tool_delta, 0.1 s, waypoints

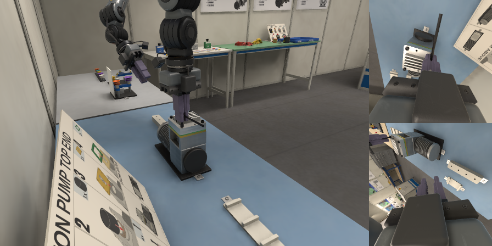R -158 206 880, 53 70 -47, -53 71 47, 20. L -15 241 574, 0 100 0, -83 0 -55, 4. Base. Camera 434, -1 42 91, 100 3 0

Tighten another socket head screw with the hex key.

R500499500500500499500 L500500500501500555496 B500500499
